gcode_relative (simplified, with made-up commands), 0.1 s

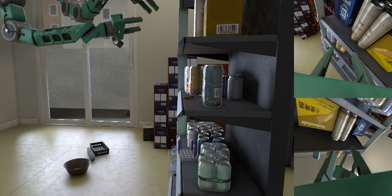R 577 -175 690, 84 50 21, -29 74 -61, 44. L 623 -47 776, 62 52 -59, 64 -77 0, 53. Base. Camera 755 -1208 497, -14 98 -14, 99 14 -1

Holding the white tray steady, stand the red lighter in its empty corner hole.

T1 G91 G1 X-13.4 Y14.0 Z-9.8 A-5.8 B-2.9 C3.9 S44.1
